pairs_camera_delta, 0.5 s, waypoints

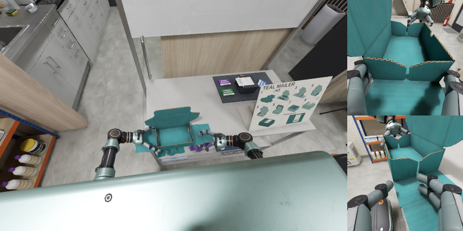R 158 147 750, -92 5 40, 15 -87 47, 45, tips 0 -31 145, 12 30 147, -12 32 148. L -97 133 758, 91 7 40, 14 86 -49, 126, tips 0 79 143, 12 -69 148, -12 -68 147. Base. Head -7 60. Camera 754, 0 -50 -87

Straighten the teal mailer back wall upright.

R: position x=+18 y=-54 z=-36 rotation rx=+15.9 ry=-6.8 rz=-3.3 grip=-1 thumb thumb_x=+0 thumb_y=+0 thumb_z=+0 index index_x=+0 index_y=+0 index_z=+0 middle middle_x=+0 middle_y=-2 middle_z=-1 | L: position x=+2 y=+0 z=+1 rotation rx=-0.4 ry=-0.5 rz=+0.2 grip=-10 thumb thumb_x=+0 thumb_y=-22 thumb_z=+7 index index_x=+0 index_y=+21 index_z=+5 middle middle_x=+0 middle_y=+24 middle_z=+4 | base forward=+0 left=+0 turn_left=+0.0
